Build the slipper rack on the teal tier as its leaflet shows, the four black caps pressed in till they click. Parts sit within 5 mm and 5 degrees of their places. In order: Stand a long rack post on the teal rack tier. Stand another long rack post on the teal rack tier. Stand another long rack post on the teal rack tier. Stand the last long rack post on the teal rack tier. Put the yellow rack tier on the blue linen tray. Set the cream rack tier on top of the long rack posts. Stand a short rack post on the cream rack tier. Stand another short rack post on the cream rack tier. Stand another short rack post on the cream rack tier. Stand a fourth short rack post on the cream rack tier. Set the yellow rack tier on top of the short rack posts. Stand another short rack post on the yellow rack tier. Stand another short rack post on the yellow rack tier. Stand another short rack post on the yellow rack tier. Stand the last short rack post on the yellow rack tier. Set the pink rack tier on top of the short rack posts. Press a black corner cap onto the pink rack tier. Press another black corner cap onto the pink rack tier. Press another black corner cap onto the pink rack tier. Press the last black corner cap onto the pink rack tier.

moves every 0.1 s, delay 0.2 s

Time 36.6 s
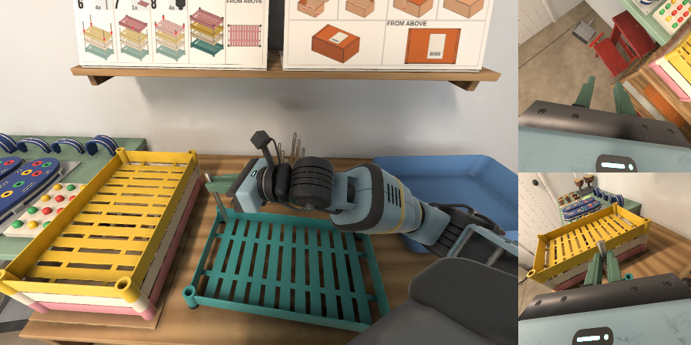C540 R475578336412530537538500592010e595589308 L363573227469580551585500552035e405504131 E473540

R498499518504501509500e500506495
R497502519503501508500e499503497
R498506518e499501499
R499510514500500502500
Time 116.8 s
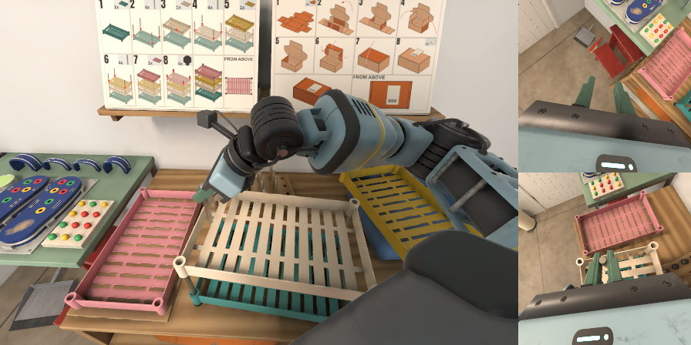C540 R470578326433573511516500599011e582555329 L357577238469580551586500552035e396509140 E473540

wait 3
R495499493501500500500
R491499485
R487498478
R485498475
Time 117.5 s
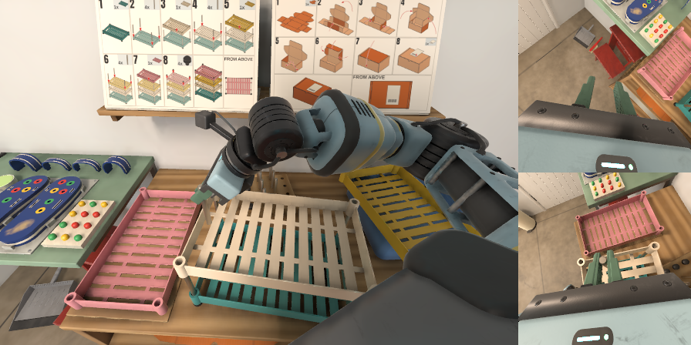C540 R469578324433573512516499599011e581555329 L357577238469580551585500552035e395509140 E473540

R485498474
R486499475e478496504
R487501477
R488504480
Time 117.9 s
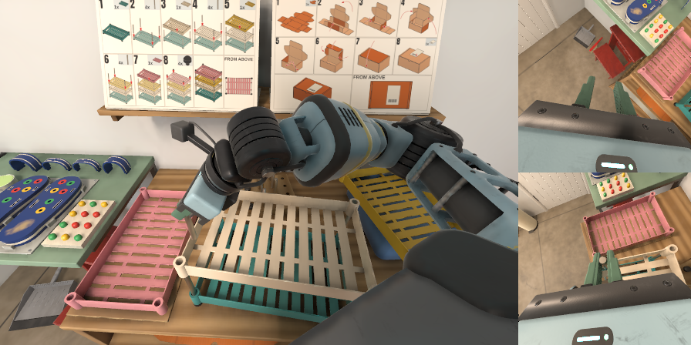C540 R463577314433573512517499599011e572555331 L357577238469580551585500552035e396509140 E473540

R490506485
R493509489
R497508494
R499506498
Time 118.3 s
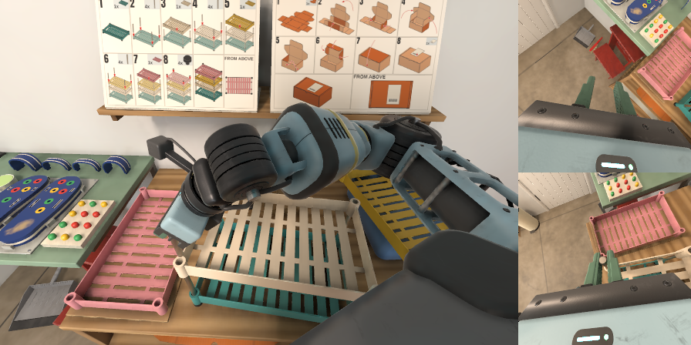C540 R458579306433573512516499599011e564554332 L357577238469580551586500552035e396508140 E473540

R500503500
hold
hold
R500504500500499500500
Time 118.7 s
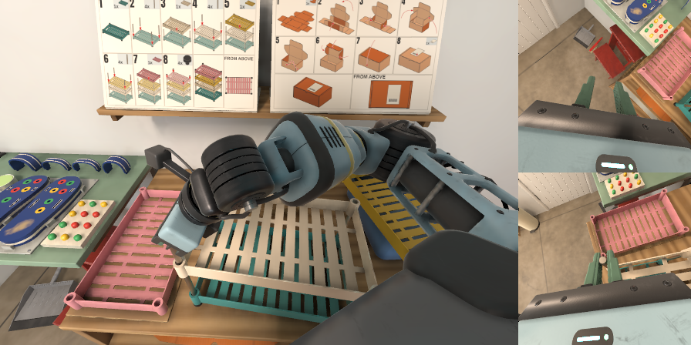C540 R457581305433573512516499599011e562556332 L357577238469580551586500552035e396508140 E473540

R499507500499499500500
R499509500
R500509500
R500509499
R500508500
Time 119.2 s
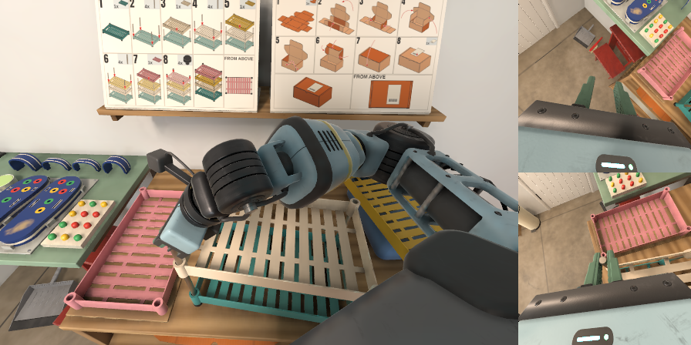C540 R457583305433573510516500599011e563558332 L357577238469580551586500552035e396508140 E473540

R500506500
R500504500
R500502500
hold
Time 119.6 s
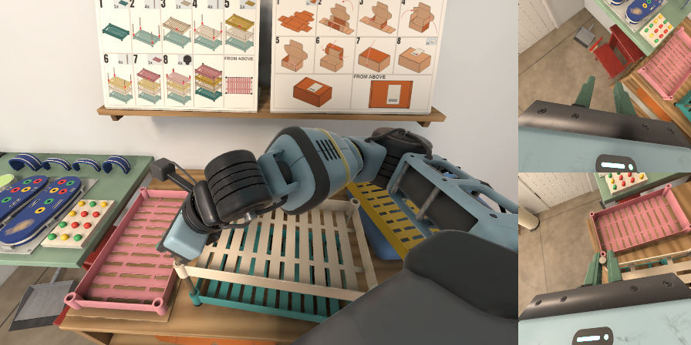C540 R457587305433573510516500599011e563560331 L357577238469580551586500552035e396508140 E473540

hold
R500500500500500500517
hold
hold
hold
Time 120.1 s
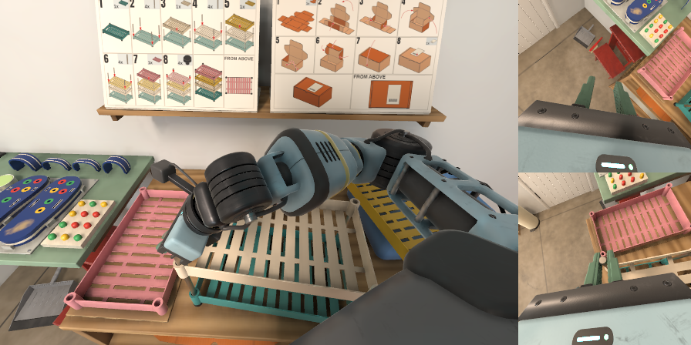C540 R457587305433573510516500599013e563560331 L357577238469580551586500552035e396508140 E473540

R504496499
R510489498
R515484498
R517483498e514486501
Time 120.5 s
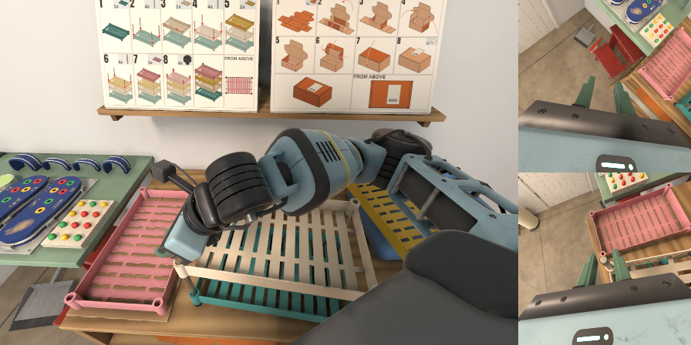C540 R458587305433573510515500599028e564560331 L357577238469580551586500552035e396508140 E473540

R518486503501500501500e519488499
R519492511501500502500
R522500521500500503500
R526507532500500505500
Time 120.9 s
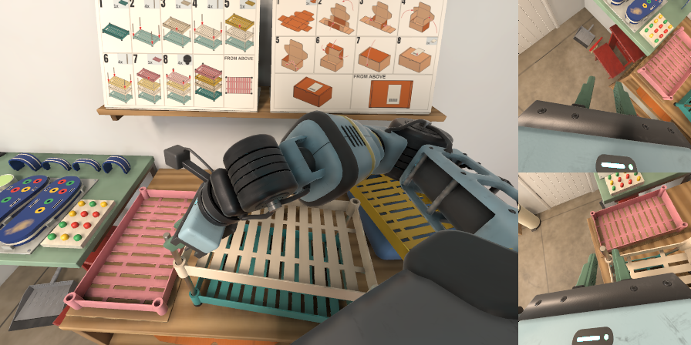C540 R465580304432573511516500599028e570555331 L357577238469580551586500552035e396508140 E473540

R529509539501500506500
R530511541501500506500
R530511542501499505500e547499479
R530510541500498505500e540495479
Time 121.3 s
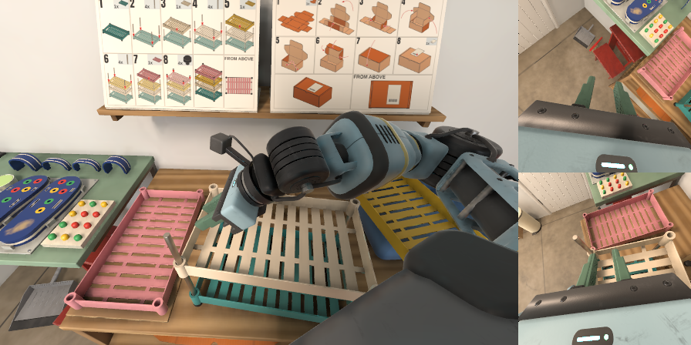C540 R474581315428569512516500599028e590558326 L357577238469580551586500552035e396508140 E473540

R530509541500498504500
R531509541501497504500
R530510541501497504500
R530512541501497504500
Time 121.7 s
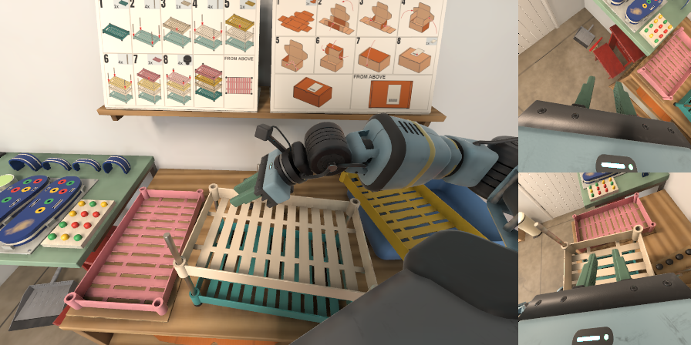C540 R489586335423563510514500599028e608557317 L357577238469580551586500552035e396508140 E473540

R529515539500497503500
R527518538500498503500
R524521535501498503500
R520523531501498502500
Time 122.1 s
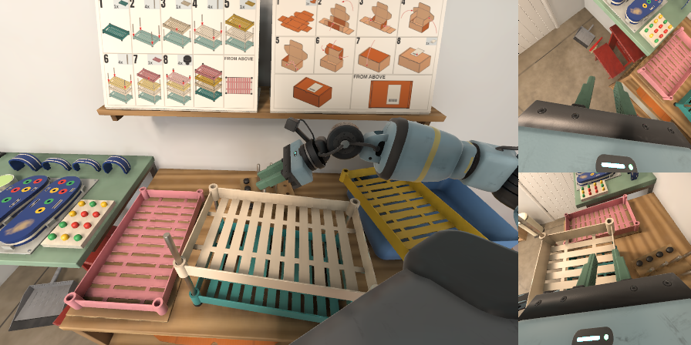C540 R502591353419558507509500600028e615558312 L357577238469580551586500552035e396508140 E473540

R517523529
R515525528500499501500
R515527528500499501500
R515527528501498501500
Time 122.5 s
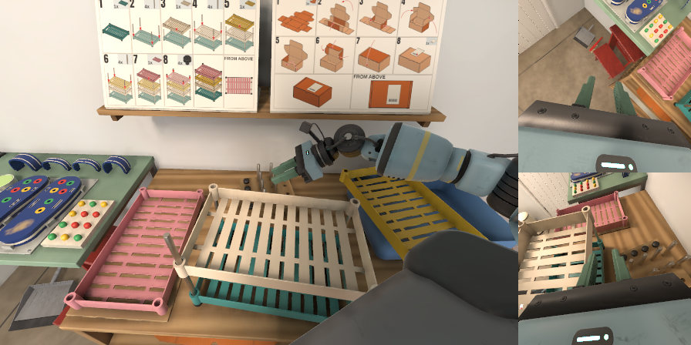C540 R512601367417555506507500600028e614563311 L357577238469580551586500552035e396508140 E473540

R515526529501498500500
R515525530500498499500
R514525531500497498500
R513524532500497498500
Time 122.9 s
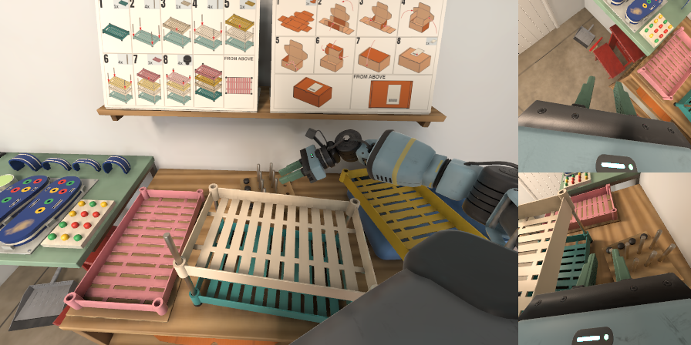C540 R518612379416554504504500600028e607570314 L357577238469580551586500552035e396508140 E473540

R510521528500498498500
R504517519500498498500
R500511511
hold
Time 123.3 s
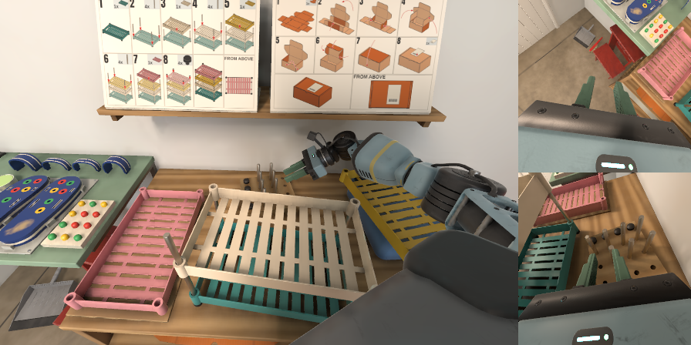C540 R524622392417556500500500600028e593575320 L357577238469580551585500552035e396508140 E473540

hold
hold
hold
hold
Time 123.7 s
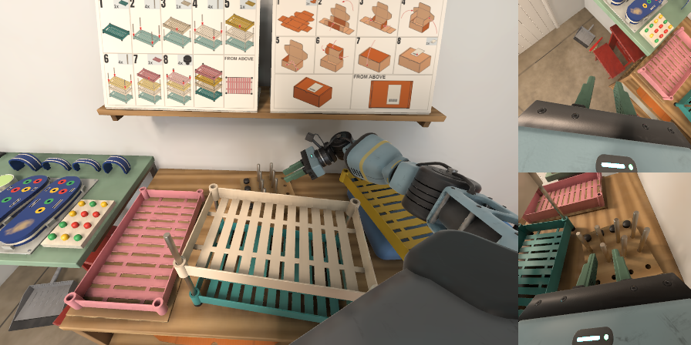C540 R524625395418557499499500600028e588576322 L357577238469580551586500552035e396508140 E473540

R501501501
hold
R500500501
hold
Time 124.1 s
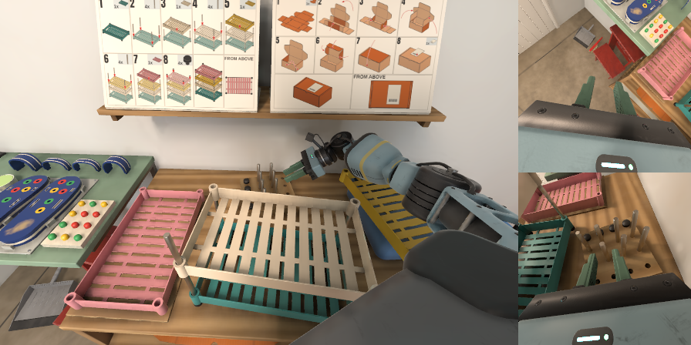C540 R524625395418557499499500600028e588576322 L357577238469580551586500552035e396508140 E473540

hold
R493505499500500499500
R487510497
R481514497
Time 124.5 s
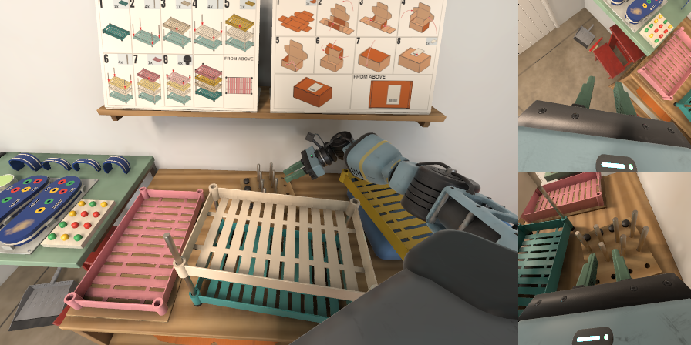C540 R524625395418557499499500600028e587576323 L357577238469580551586500552035e396508140 E473540

R479515499501500500500
R480514500
R484512500
R491507500
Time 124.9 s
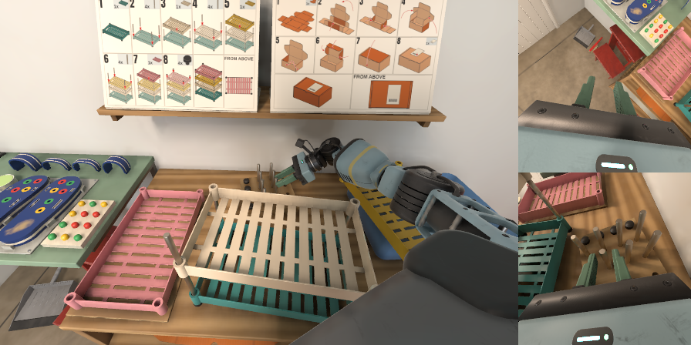C540 R517630394418558499499500600028e582579323 L357577238469580551586500552035e396508140 E473540

R497502500
hold
R500500500500500500472
R500500500
hold
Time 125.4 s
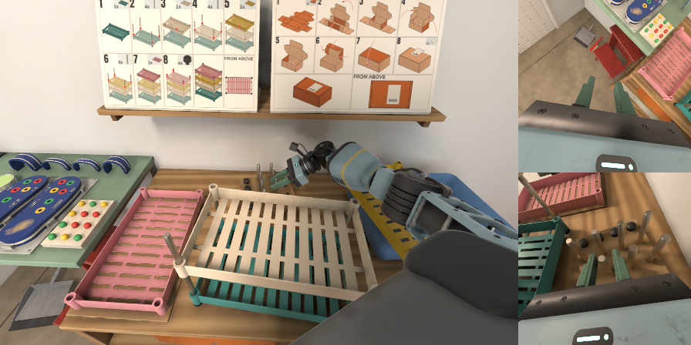C540 R512634394418558499499499600028e578580323 L357577238469580551586500552035e396508140 E473540

hold
hold
hold
hold
hold
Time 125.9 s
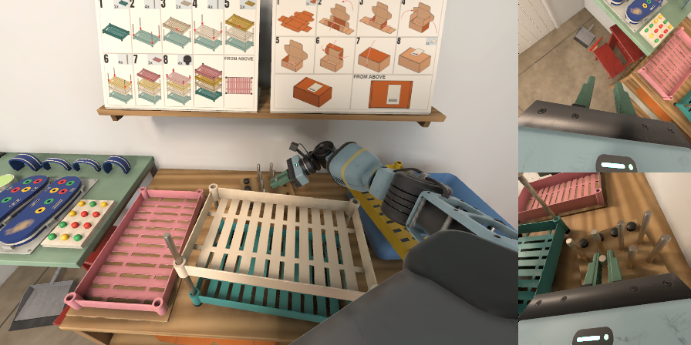C540 R512634394418558499499499600011e578580323 L357577238469580551586500552035e396508140 E473540

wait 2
R500493500499500500500
R499484500
R499475500
R501472498e517485501
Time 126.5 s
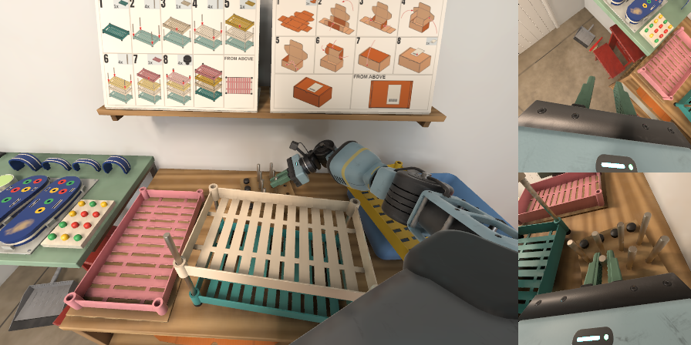C540 R512632394418558499499500600011e579580323 L357577238469580551586500552035e396508140 E473540

R508476494
R516483488
R525488479499501501500
R533488474
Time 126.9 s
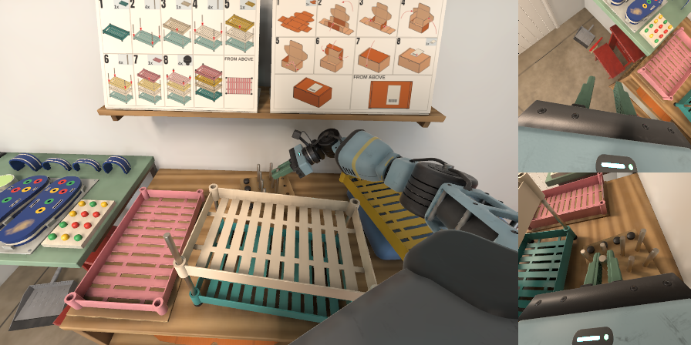C540 R514621392419558499499500600011e586574324 L357577238469580551586500552035e396508140 E473540

R536490472500500501500
R536491472
R535490474500498500500
R535488475500497499500
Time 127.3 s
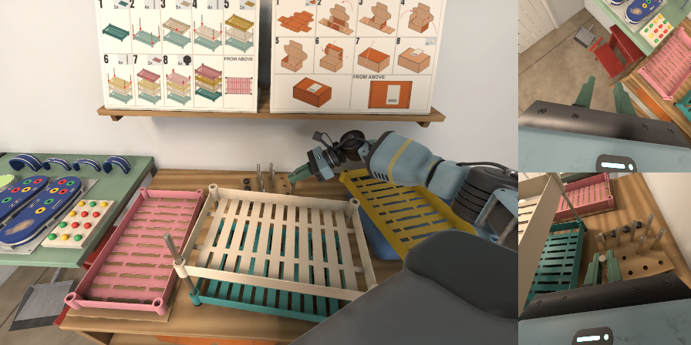C540 R528617381418557500500500600011e605571315 L357577238469580551586500552035e396508140 E473540

R536486475499497498500
R536484476499496498500
R535483476500495497500
R534481476500494497500
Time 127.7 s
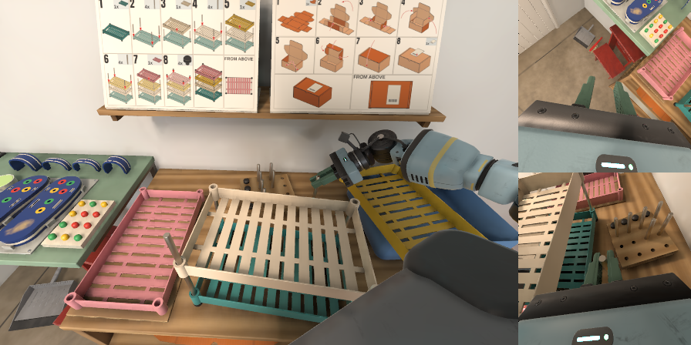C540 R543611370419559497497500600011e620563306 L357577238469580551586500552035e396508140 E473540

R533478475500492497500
R531476474500490496500
R528476472500489496500
R524477470500489498500
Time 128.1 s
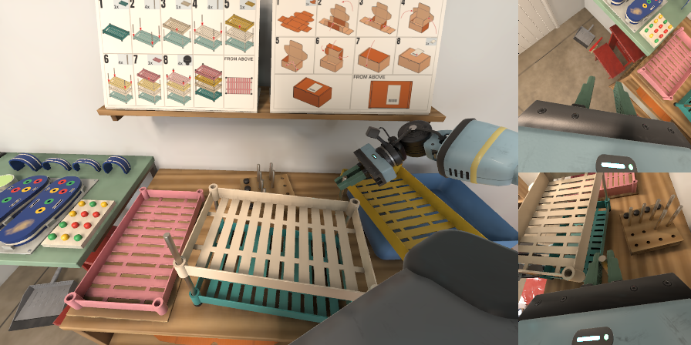C540 R558603359423563490487500599011e629553297 L357577238469580551586500552035e396508140 E473540

R519478466500488499500
R514479462500488499500
R508480456500487500500e510484478
R504480451499486502500e509485477
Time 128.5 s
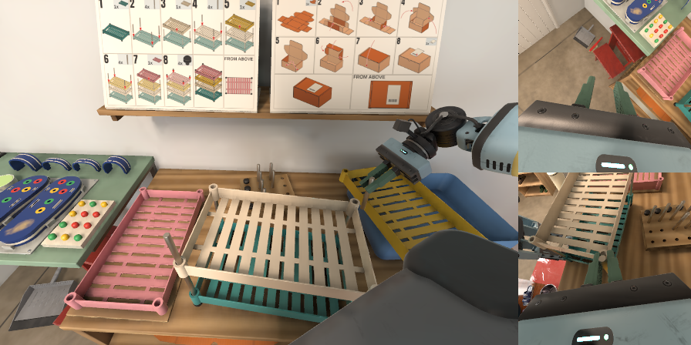C540 R567594348427565479472500596011e634544288 L357577238469580551586500552035e396508140 E473540

R498482450498487503500
R494485453498489502500
R492488464499492502500
R493492476499495502500
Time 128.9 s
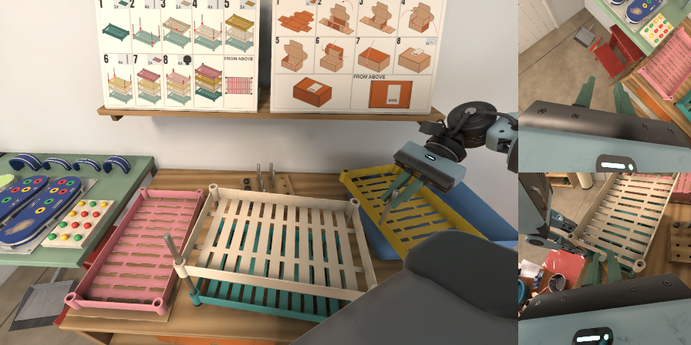C540 R569586327432564465454500589011e638536278 L357577238469580551586500552035e396508140 E473540

R496497488
hold
hold
hold
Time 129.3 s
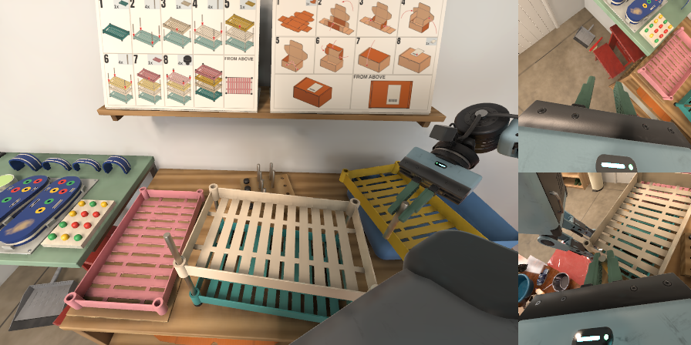C540 R566582316434562459447500585011e639532273 L357577238469580551586500552035e396508140 E473540

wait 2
R497498492500498500500
R494495483500497501500
R490493475499497502500
R488493472498496502500
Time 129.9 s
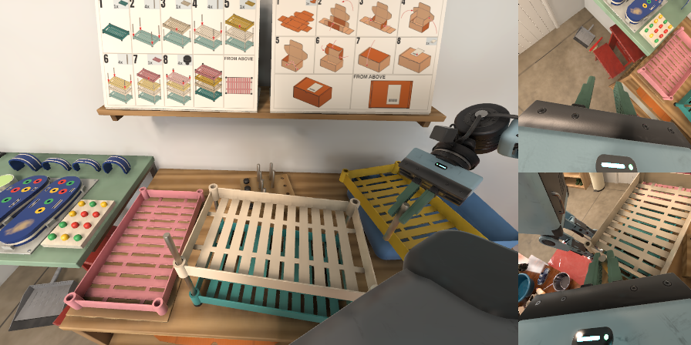C540 R565582314434562458446500584011e639532272 L357577238469580551586500552035e396508140 E473540

R487493471498496502500
R487494473499498502500
R487495475499499502500
R487496476499499501500
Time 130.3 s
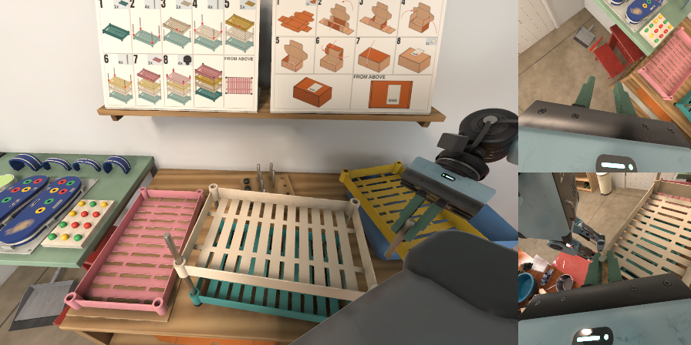C540 R560579302435560453442500581011e640529268 L357577238469580551585500552035e396508140 E473540

R487498478499499501500
R487500481
R490504485
R493508489
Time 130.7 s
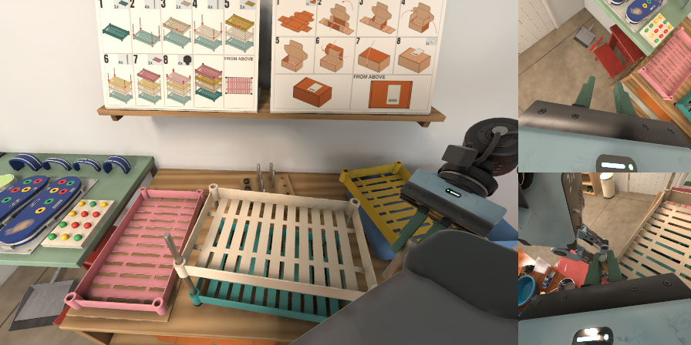C540 R554578292434558451441500580011e640527264 L357577238469580551586500552035e396508140 E473540

R496508495
R499506499
hold
hold
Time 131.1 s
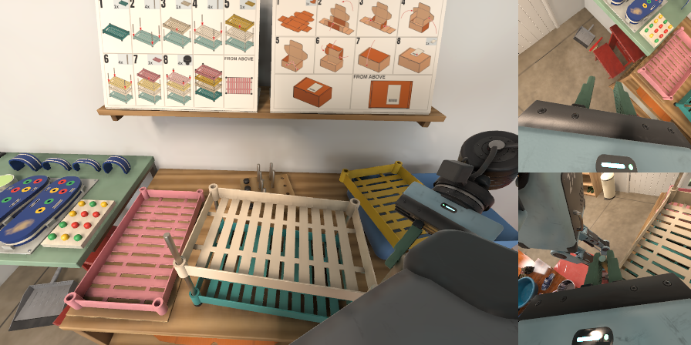C540 R551581288434558451441500580011e640527263 L357577238469580551586500552035e396508140 E473540

hold
R500504500
R500508500
R500509500500501500500
R500509500
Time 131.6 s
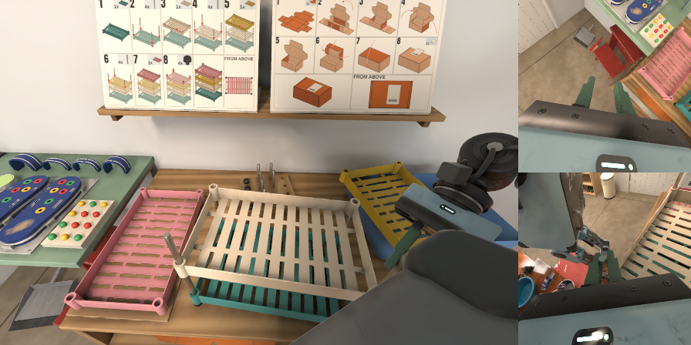C540 R551582288434558451441500580011e640527264 L357577238469580551586500552035e396508140 E473540

R500509500
R500508500
R500506500
R500504500
